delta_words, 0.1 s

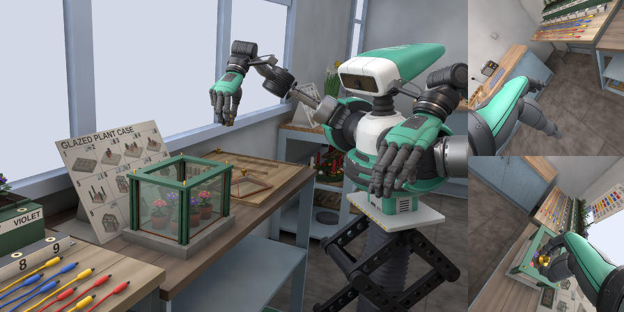R -5 224 1206, 0 100 1, -49 1 -87, 17, tips 15 30 124, 24 62 125, 7 61 125, -10 43 56, -22 41 51. L 315 248 764, 0 100 -1, 81 0 58, 96, tips 15 12 123, 21 -106 124, 4 -106 125, -13 -107 122, -28 -104 102. Base. Camera 550, 1 26 96, 100 -5 0

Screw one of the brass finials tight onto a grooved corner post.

R down 39 tipaway 0 close 15t502516495i498489496m499493497r500500500l500500500 L right 0
